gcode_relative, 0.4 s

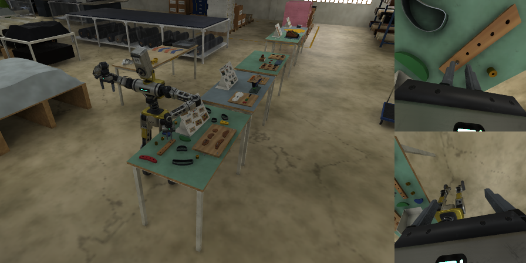R 354 -206 448, -1 0 -100, 0 -100 0, 110. L 315 371 82, 0 0 -100, 58 -82 0, 24. Base. Camera 1833 1351 1313, -76 -35 -54, -43 90 1

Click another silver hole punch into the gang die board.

M100 (base) -19.2 0.0 -1.0
